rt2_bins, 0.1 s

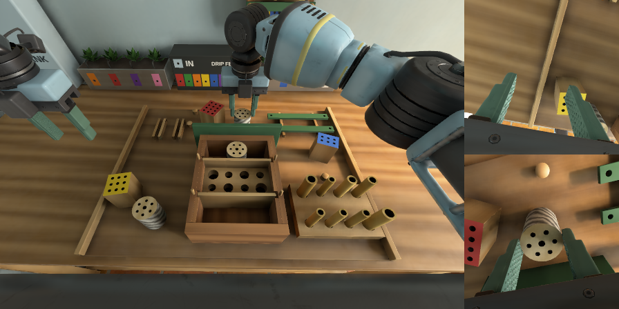R 616 -30 86, 1 0 -100, -1 -100 0, 47. L 456 319 166, 0 0 -100, -1 -100 0, 58. Base. Head 0 53. Camera 197 0 436, 60 0 -80, 0 -100 0

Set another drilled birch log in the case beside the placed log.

0 128 128 138 128 128 128 168 128 128 128 128 128 128 121 128 128 128 128 128
